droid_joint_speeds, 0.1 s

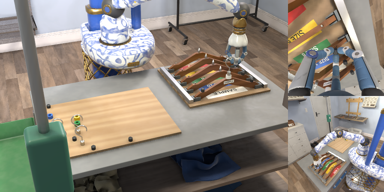R joints -41 60 31 67 -30 61 43, 381 496 82, 0 0 -100, 86 50 0, 11, tips 0 -15 146, 11 6 146, -11 6 146. Torso joints 479. Base. Camera 1868 -476 921, -82 28 -51, 33 94 -2

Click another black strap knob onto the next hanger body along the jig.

[0.02, 0.06, 0.02, 0.00, 0.02, -0.11, -0.03, 1.00, 0.000, 0.000, 0.000, 0.000, 0.000, 0.000, 0.000, 0.000, 0.000, 0.000, 0.000, 0.000, 0.00]
